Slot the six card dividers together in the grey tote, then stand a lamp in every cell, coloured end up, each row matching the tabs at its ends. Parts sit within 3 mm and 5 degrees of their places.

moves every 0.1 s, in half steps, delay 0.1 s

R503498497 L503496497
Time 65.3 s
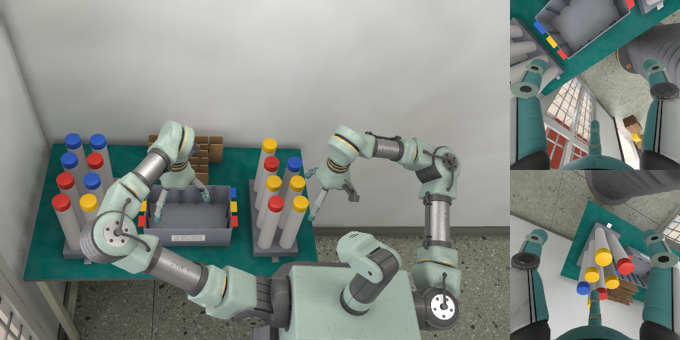C553 R583783439500600500400500500142t500418647i571541647m429541647e650742440 L479781430500600500600500501142t500582647i571459647m429459647e453722364

R503492497 L503492497
R503478497e497482500 L503478497e502480504
R503460497e497464500 L503458497e502462504
R503444497e499448499 L503442497e502446504
R503440497e499444499 L503438497e502442504
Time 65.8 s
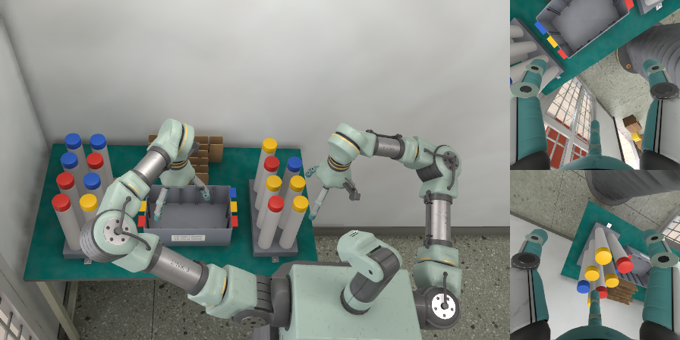C553 R583780439500600500400500500142t500418647i571541647m429541647e650739440 L479778430500600500600500501142t500582647i571459647m429459647e453720364

R503446497e499448501 L503446497e500446506
R501460499e500462503 L503460497e497458506
hold
hold
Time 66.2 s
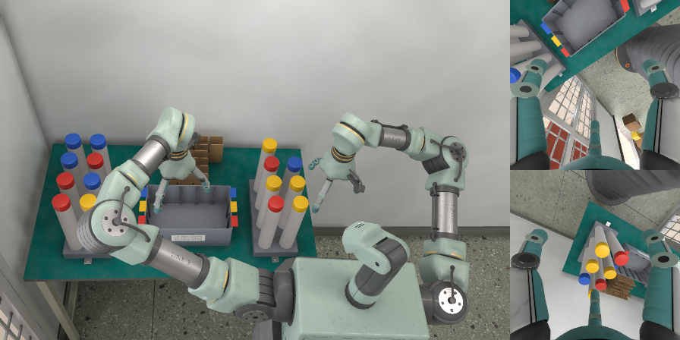C553 R583770439500600500400500500142t500418647i571541647m429541647e650730440 L479769430500600500600500501142t500582647i571459647m429459647e453710364

L501498499
R503498497
hold
hold
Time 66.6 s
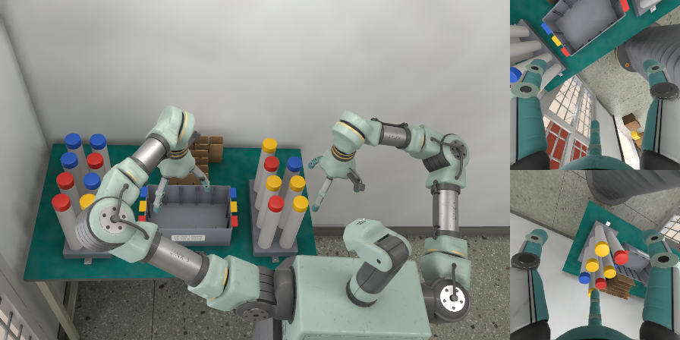C553 R582770439500600500400500500142t500418647i571541647m429541647e650729440 L479769430500600500600500501142t500582647i571459647m429459647e453710364

B501502499
B503510496
B507523491
B510535486
B513544483
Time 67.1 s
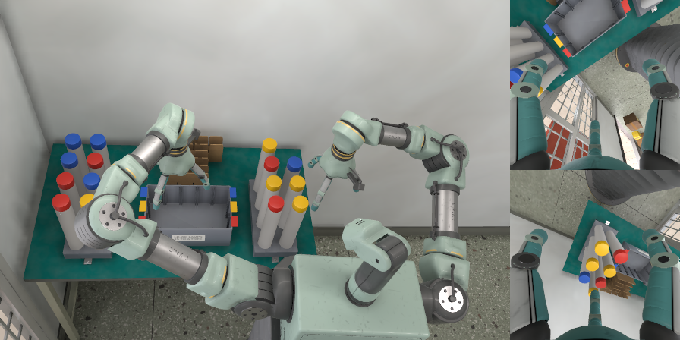C553 R581770440499600500400499501142t500418647i571541647m429541647e647729441 L478767432499600500600501499142t500582647i571459647m429459647e449710367

B516550481
B517553480
B517552479
B515548481
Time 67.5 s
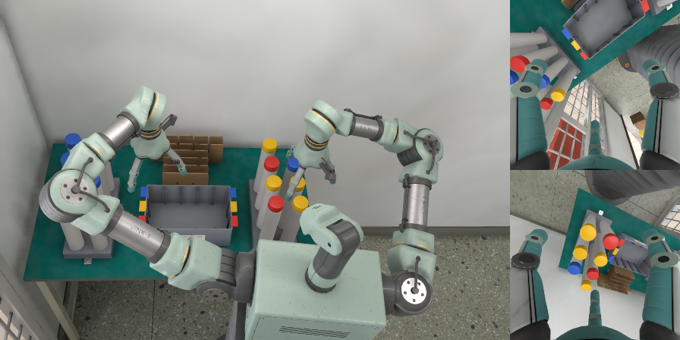C553 R563770447500600500400500506142t500418647i571541647m429541647e632729444 L460769445500600500600500494142t500582647i571459647m429459647e430710382

B513540484
B509531487
B506520492
hold
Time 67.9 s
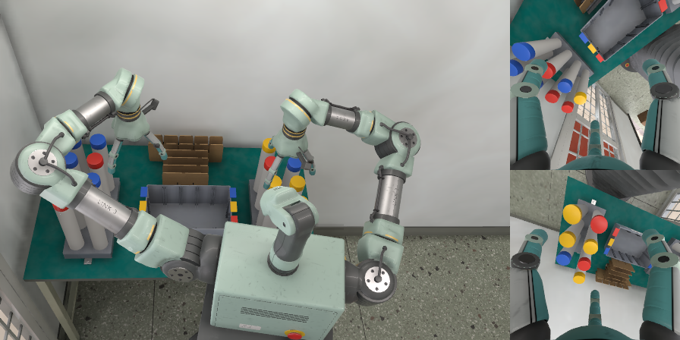C553 R551770454500600500401500511142t500418647i571541647m429541647e620730447 L447769457500600500599500489142t500582647i571459647m429459647e414709395

hold
hold
hold
hold
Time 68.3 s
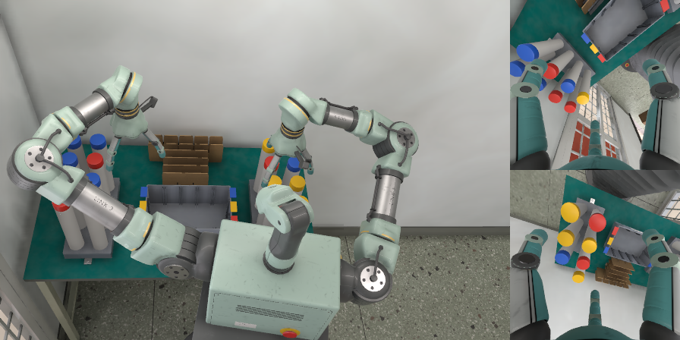C553 R551770454500600500401500512142t500418647i571541647m429541647e619730447 L447768458500600500599500488142t500582647i571459647m429459647e413709396

hold
hold
hold
hold
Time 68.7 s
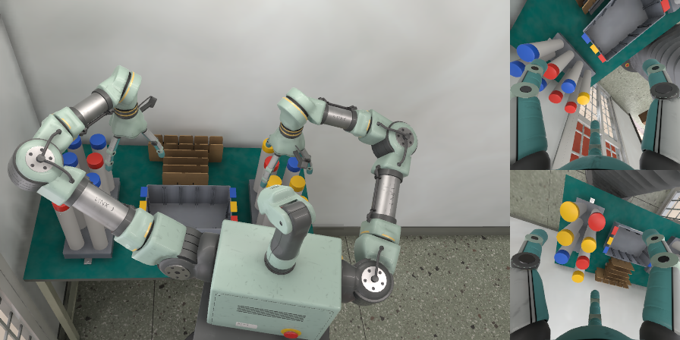C553 R550770454500600500401500512142t500418647i571541647m429541647e617729447 L446769458500600500599500489142t500582647i571459647m429459647e412710396

L507496495
R503498497 L503496497
L497498497500498500500
L493498496501496499500
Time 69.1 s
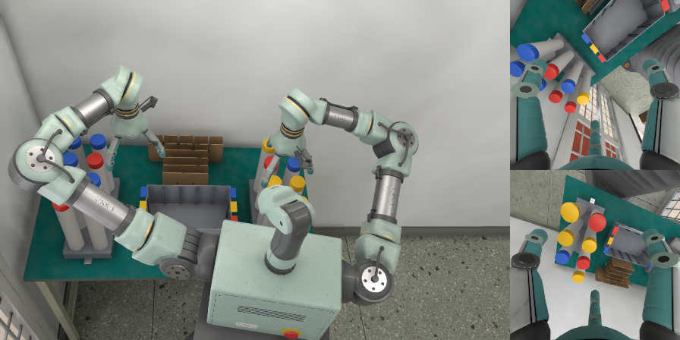C553 R550770454500600500401500512142t500418647i571541647m429541647e618729447 L447768458500600500599500488142t500582647i571459647m429459647e412709396

L493498493501494499500
L491496489503490497500
L489496488501488496500
L485496487503484494500e491510483
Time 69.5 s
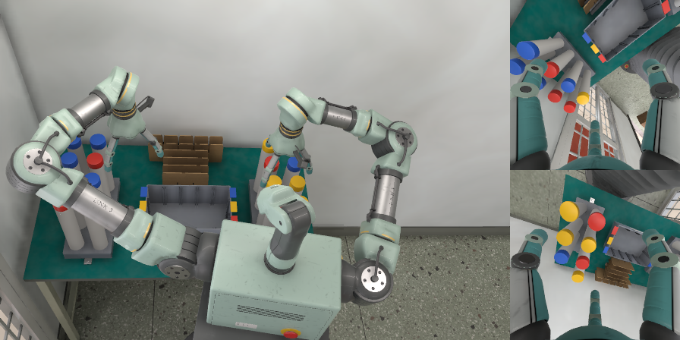C553 R550770454500600500401500512142t500418647i571541647m429541647e617729447 L445769458501600500600499492142t500582647i571459647m429459647e411711395

L481496485503482494500
L478498486503480494500
L478500483502478491500
L476502481504476490500e483526474
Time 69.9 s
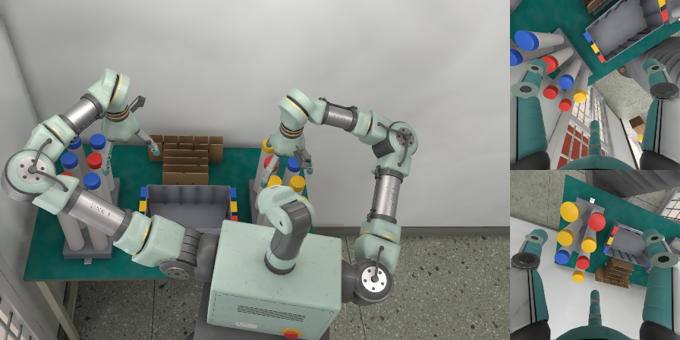C553 R550770454500600500401500512142t500418647i571541647m429541647e617729447 L442768456505600502600495502142t500582647i571459647m429459647e409713391

L476504481502474489500
L478506480501472487500
L481508480502472486500
L484510482501470484500
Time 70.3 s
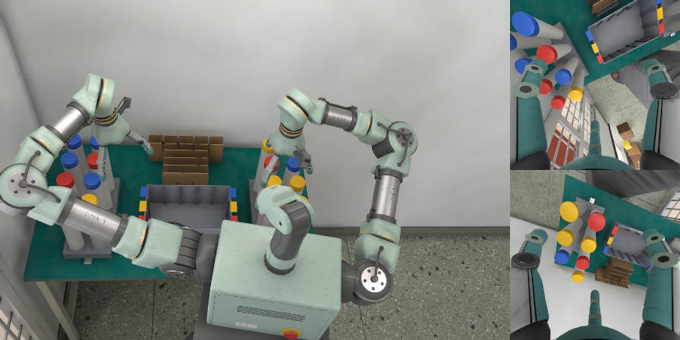C553 R550770454500600500401500512142t500418647i571541647m429541647e617730447 L438769453511599504598488516142t500582647i571459647m429459647e406719385

L486514485499470483500
L489518488498470482500
L494520489498472482500
L500522492496472480500e482554490
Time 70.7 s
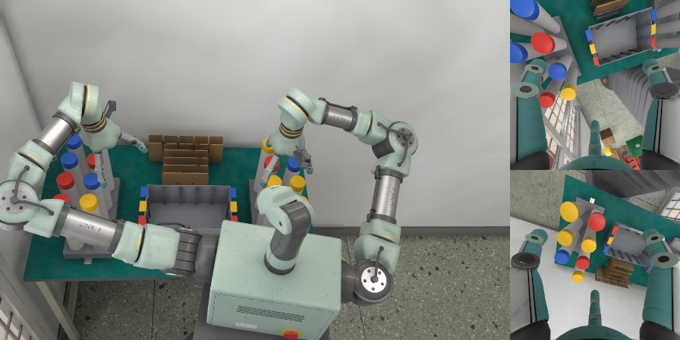C553 R550770454500600500401500512142t500418647i571541647m429541647e617729447 L435772451520598507592479533142t500582647i571459647m429459647e402727381

L505522494496474480500e483562498
L511522497495474479500e485564505
L517522502495476479500e486566512
L523522507493478481500e490564523
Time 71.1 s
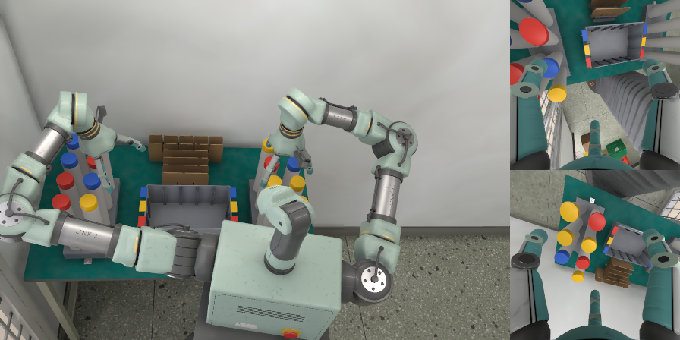C553 R550770454500600500401500512142t500418647i571541647m429541647e618729447 L436776451530595509582469548142t500582647i571459647m429459647e399736379

L530518511492480482500e492564530
L535516515491482483500e495558538
L541512518489484485500e498552547
L545508522489486485500e501544552
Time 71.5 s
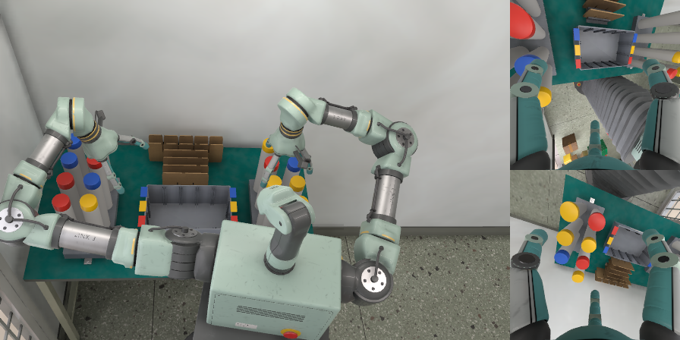C553 R550770454500600500401500512142t500418647i571541647m429541647e618730447 L440780453540591509572463559142t500582647i571459647m429459647e397747383

L549502523489488488500
L551496524490488491500
L552490526490490493500e512526565
Re496498502 L554486524488490495500e515512564
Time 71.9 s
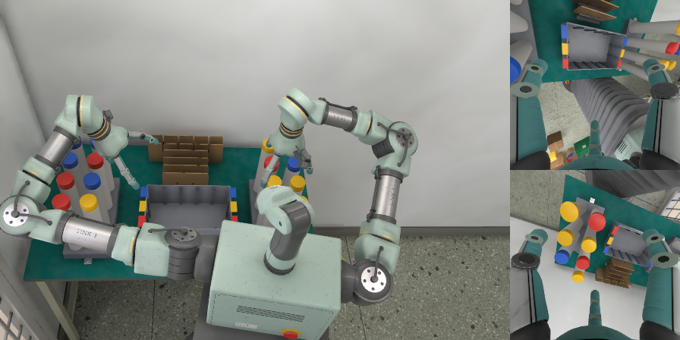C553 R550770454500600500401500512142t500418647i571541647m429541647e618730447 L448781457546589507564462567142t500582647i571459647m429459647e398753391

Re496498502 L552482523487490499500e516498563
L551480521489490503500e519490563
L548476522488488508500e522482563
L542474519488484511500e521474557
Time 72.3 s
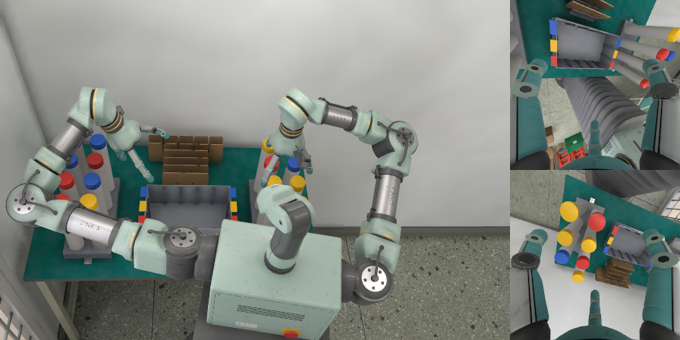C553 R550770454500600500401500512142t500418647i571541647m429541647e618729447 L456779461547588503559466573142t500582647i571459647m429459647e400754401

L533476514488482513500e519468547
L523478510488478516500e519464541
L516478506487476518500e519460536
L507480504487472521500e517458529
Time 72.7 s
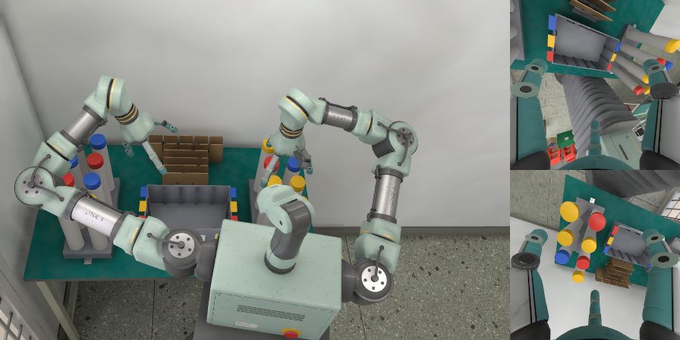C553 R550770454500600500401500512142t500418647i571541647m429541647e618729447 L462776464540592501554476581142t500582647i571459647m429459647e403749409

L501480501487470521500e515456522
L497482500488468522500e514456515
L493482499491468522500e515454513
L489482498491468522500e513458509
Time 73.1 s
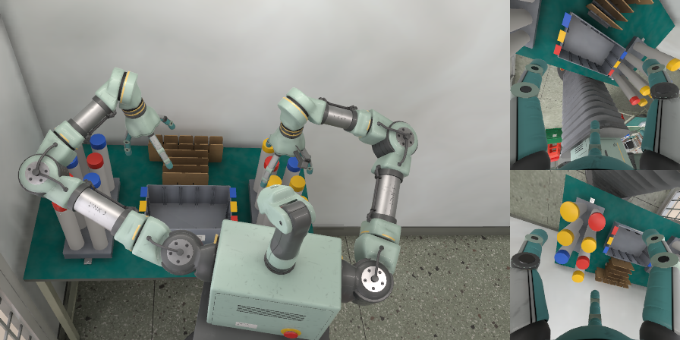C553 R550770454500600500401500512142t500418647i571541647m429541647e617729447 L462773465529596499541488590142t500582647i571459647m429459647e406742413

L484480497493468520500e513458506
L483480495494468519500e511460502
L483480495495470520500e511458499
L484480494497470519500e510462498
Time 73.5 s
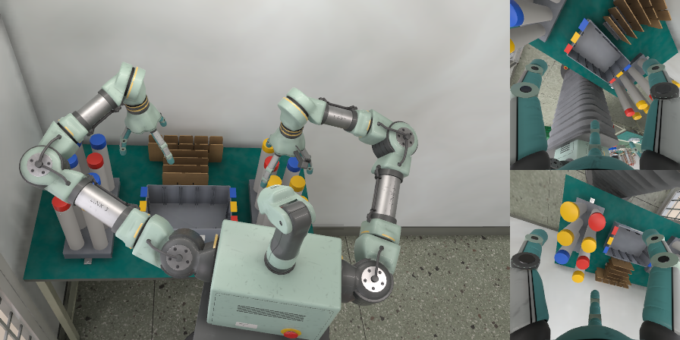C553 R550770454500600500401500512142t500418647i571541647m429541647e617729447 L459771465518598499524497597142t500582647i571459647m429459647e408735413

L483480492498472517500e508468497
L483482492498474514500e507472495
L484482494499478513500e507474495
L487484494499480510500e507474495
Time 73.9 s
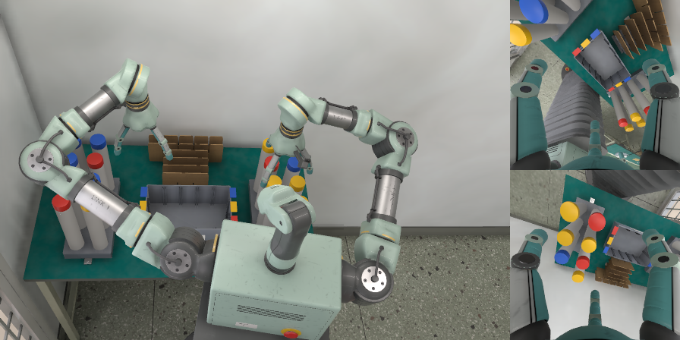C553 R550770454500600500401500512142t500418647i571541647m429541647e617729447 L455768464508600500508500600142t500582647i571459647m429459647e409730412

L487486494499482510500e507478495
L490488493500486508500e506482497
L493490493502488507500e504488498
L497490494e503492500
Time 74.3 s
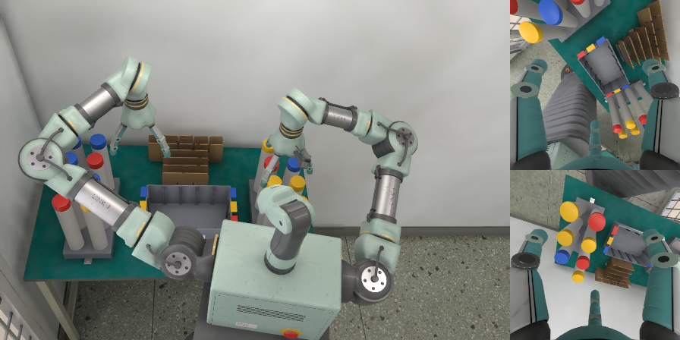C553 R550770454500600500401500512142t500418647i571541647m429541647e617729447 L452766464502600500497500600142t500582647i571459647m429459647e410726411

L498494496500496503500e503492500
Le504494504
hold
L503496497
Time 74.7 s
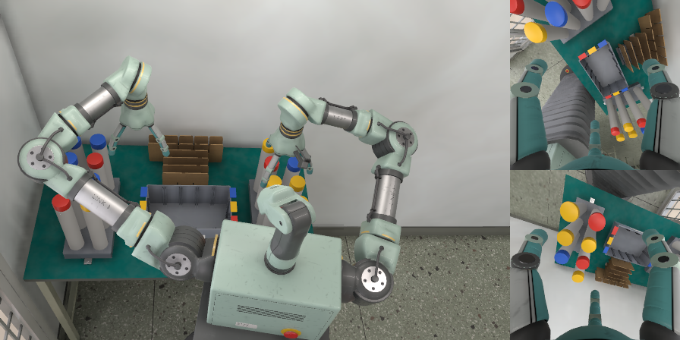C553 R550770454500600500401500512142t500418647i571541647m429541647e617729447 L451765464500600500493500600142t500582647i571459647m429459647e410725410

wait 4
L503494494
hold
hold
L504496496
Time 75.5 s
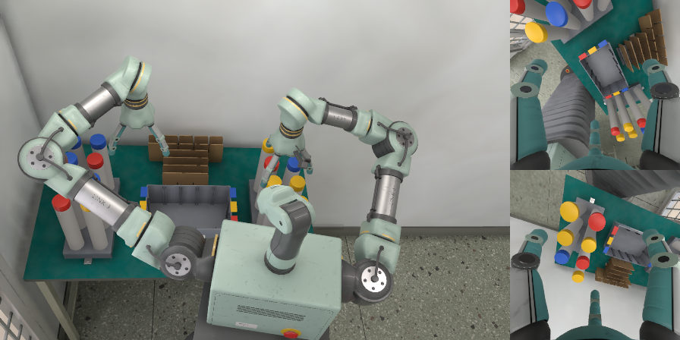C553 R550770454500600500401500512142t500418647i571541647m429541647e617729447 L451765463500600500493500600142t500582647i571459647m429459647e410724410

hold
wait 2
R513506498500492500500t500504500i497498500m503498500 L506510508t500496500i496502500m504502500
R527518497500480500500t500512500i490494500m510494500 L511524521t500488500i489506500m511506500
R554540500500458500500i490494500m510494500 L518548540503500500500t500488500i490506500m510506500
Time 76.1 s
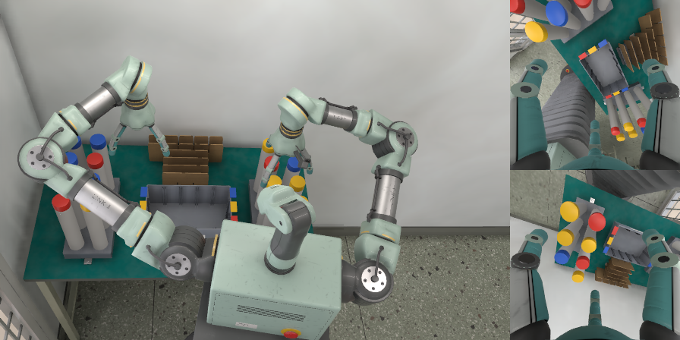C553 R550770454500600500401500511142t500419647i570540647m430540647e618729447 L452765464500600500493500600142t500581647i570460647m430460647e410724410

R578558500500440500500t500510499i491495499m509495499 L526566555504500501500t500490500i491506500m509506500
R602576503500422500500t500506500i491495500m509495500 L529578566506500500500t500494500i491506500m509506500
R613586503500412500500t500505500i490495500m510495500 L532582569506500500500t500495500i490506500m510506500
R612586501500410500500t500505500i490494500m510494500 L529584569506498500500t500495500i490505500m510505500
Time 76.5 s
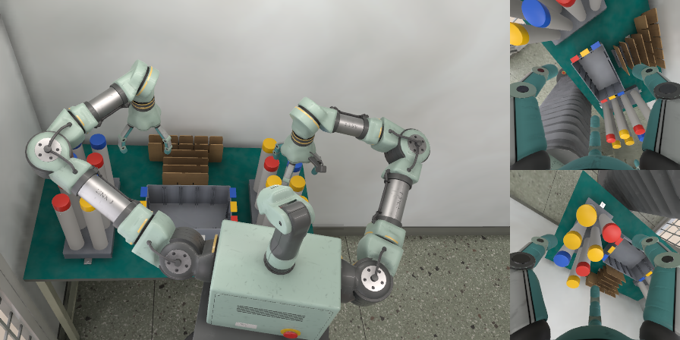C553 R561779455500600500402500481117t500433647i557533647m443533647e629734445 L455775472500600501493499600116t500567647i557467647m443467647e412727417

R603578499500416500500t500506500i490494500m510494500 L529584569507500501500t500494500i490505500m510505500
R579560499500434500500t500508500i490494500m510494500 L528584568507500501500t500493500i490505500m510505500
R555540499500454500500t500508500i490494500m510494500 L528584568507500501500t500492500i490506500m510506500
R530522497t500509500i490494500m510494500 L529584569506500500500t500491500i490506500m510506500
